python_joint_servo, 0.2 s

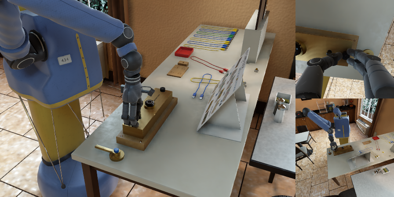R joints 139 20 -135 116 -50 30 -114, 677 -92 109, 0 0 -100, 38 -92 0, 12, tips 0 -18 176, 15 15 177, -15 17 177. Torso joints 486. Base. Camera 1390 -781 816, -58 63 -52, 74 67 -1
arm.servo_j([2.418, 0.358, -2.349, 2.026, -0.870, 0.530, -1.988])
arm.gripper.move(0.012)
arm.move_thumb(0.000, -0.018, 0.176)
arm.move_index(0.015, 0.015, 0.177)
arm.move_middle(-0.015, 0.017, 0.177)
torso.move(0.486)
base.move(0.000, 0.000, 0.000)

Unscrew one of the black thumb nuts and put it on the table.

arm.servo_j([2.442, 0.338, -2.389, 2.032, -0.822, 0.538, -2.403])
arm.gripper.move(0.000)
arm.move_thumb(0.000, -0.005, 0.171)
arm.move_index(0.015, 0.005, 0.174)
arm.move_middle(-0.015, 0.008, 0.174)
